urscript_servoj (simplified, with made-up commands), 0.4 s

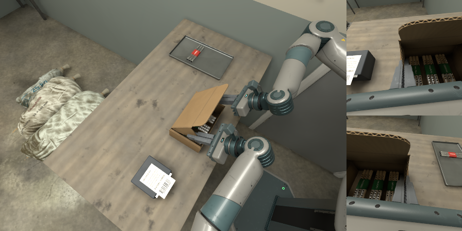R joints 88 36 -96 128 -146 90 99, 656 -133 973, 77 -1 -64, -6 -100 -4, 3. L joints 78 27 -84 125 -149 100 93, 655 73 975, 77 2 -64, 6 -100 4, 3. Torso joints 672. Base. Camera 609 296 1607, 22 -37 -90, -84 -55 2
right: servoj([1.5348, 0.6299, -1.6687, 2.2375, -2.5422, 1.5689, 1.7253])
right: rq_move(250)
left: servoj([1.3695, 0.4696, -1.4684, 2.1734, -2.5981, 1.7522, 1.6277])
left: rq_move(250)
set_torso([0.672])
set_base([0.000, 0.000, 0.0000])

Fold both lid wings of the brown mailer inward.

right: servoj([1.5310, 0.6277, -1.6709, 2.2421, -2.5519, 1.5758, 1.7314])
right: rq_move(212)
left: servoj([1.3741, 0.4690, -1.4792, 2.1743, -2.5977, 1.7493, 1.6344])
left: rq_move(247)
set_base([0.000, 0.000, -0.0001])
